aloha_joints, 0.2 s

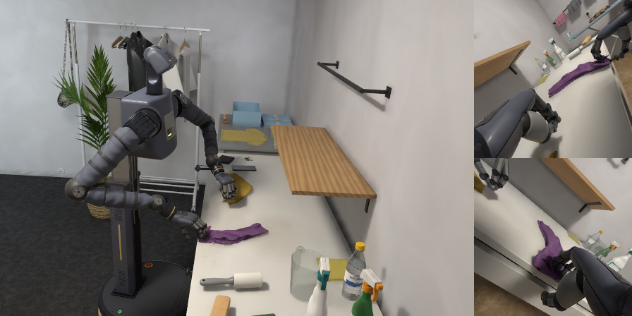R joints -44 33 -14 127 -29 -27 49, 305 -233 116, 34 6 -94, 93 17 34, 52, tips 15 16 124, 21 81 125, 3 83 125, -13 79 122, -28 81 109. L joints 31 56 -84 120 -22 -24 71, 381 57 158, 27 -29 -92, -62 68 -39, 0, tips 11 -42 121, 22 -48 125, 3 -51 126, -13 -51 122, -27 -53 109. Torso joints 752. Base. Camera 683 -1699 1042, -14 93 -35, 98 17 6
[0.533, 0.972, -1.464, 2.101, -0.391, -0.420, 1.239, 0.00, 0.011, -0.042, 0.121, 0.022, -0.048, 0.125, 0.003, -0.051, 0.126, -0.013, -0.051, 0.122, -0.027, -0.053, 0.109, -0.775, 0.576, -0.236, 2.223, -0.505, -0.466, 0.851, 0.54, 0.015, 0.016, 0.124, 0.021, 0.081, 0.125, 0.003, 0.083, 0.125, -0.013, 0.079, 0.122, -0.028, 0.081, 0.109, 0.752, 0.000, 0.000, 0.000]

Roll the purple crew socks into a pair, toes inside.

[0.534, 0.972, -1.465, 2.101, -0.391, -0.420, 1.238, 0.00, 0.012, -0.044, 0.122, 0.022, -0.048, 0.125, 0.004, -0.049, 0.125, -0.013, -0.051, 0.122, -0.027, -0.053, 0.109, -0.800, 0.504, -0.198, 2.184, -0.573, -0.365, 0.858, 0.45, 0.015, 0.019, 0.124, 0.021, 0.076, 0.125, 0.004, 0.078, 0.124, -0.013, 0.075, 0.122, -0.028, 0.078, 0.109, 0.751, 0.000, 0.000, 0.000]
